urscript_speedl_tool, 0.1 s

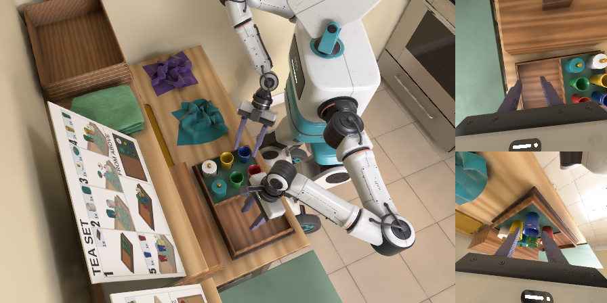R 93 1130 649, -26 76 -59, 91 0 -41, 60. L 96 1071 373, -24 97 -10, -40 0 92, 50. Base. Camera 1230, 2 87 49, 100 -3 0

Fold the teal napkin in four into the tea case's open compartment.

speedl(in_tool([-0.040, -0.008, -0.073, 0.07, 0.01, 0.06]), a=5) # right
rq_move(136) # right
speedl(in_tool([0.007, 0.009, -0.008, 0.00, 0.00, 0.00]), a=5) # left
rq_move(155) # left
set_base([0.000, 0.000, 0.00])
